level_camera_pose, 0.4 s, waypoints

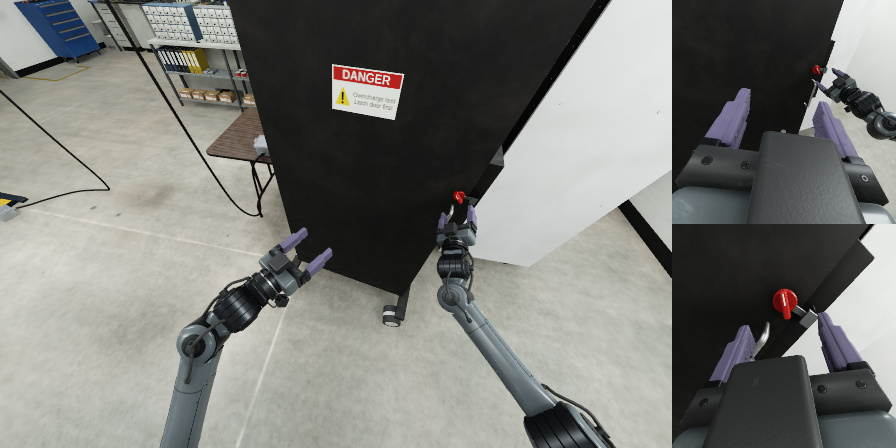R 395 556 475, 36 0 93, 65 -71 -25, 75. L -52 451 292, 68 0 73, 73 0 -68, 75. Base. Head 8 52. Camera 1726, 0 79 62, 100 0 0
R599639369536500593565429475075 L487613323568500573573500432075 B500500500 E500500

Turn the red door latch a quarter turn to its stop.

R592641352536500593566429474075
